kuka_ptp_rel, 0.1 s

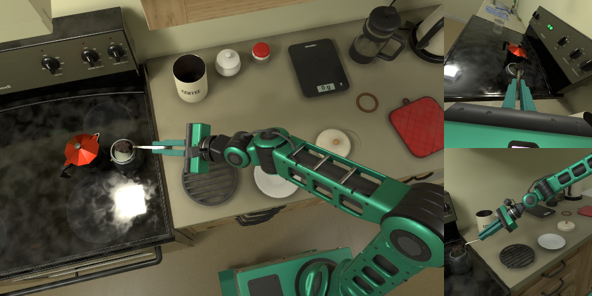R joints 31 14 61 122 -22 1 131, 746 349 138, 37 78 -51, 93 -26 28, 10. Camera 414 236 1023, 31 -7 -95, -22 -98 0

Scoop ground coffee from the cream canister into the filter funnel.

PTP_REL {A1 -1.01, A2 -0.89, A3 -0.44, A4 -0.55, A5 1.31, A6 0.72, A7 -3.97}
GRIP(0.0)
